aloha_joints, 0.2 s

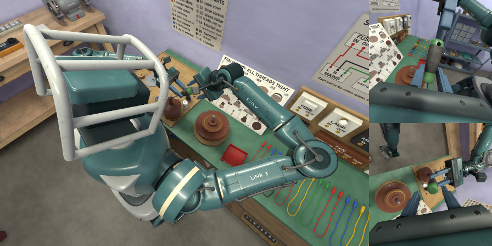R joints 111 38 -89 116 -60 57 -103, 363 17 388, -2 63 -78, 1 78 63, 55. L joints 79 72 -86 125 -34 37 -69, 367 91 316, 4 -95 -32, -100 -4 1, 30. Torso joints 448. Base. Camera -10 -288 928, 36 37 -85, 67 -74 -3
[1.373, 1.249, -1.494, 2.185, -0.598, 0.639, -1.196, 0.27, 1.934, 0.662, -1.551, 2.019, -1.042, 0.998, -1.797, 0.50, 0.448, 0.000, 0.000, 0.000]

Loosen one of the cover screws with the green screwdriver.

[1.362, 1.241, -1.484, 2.194, -0.583, 0.644, -1.214, 0.09, 1.922, 0.651, -1.550, 2.023, -1.059, 0.974, -1.803, 0.50, 0.448, 0.000, 0.000, 0.000]
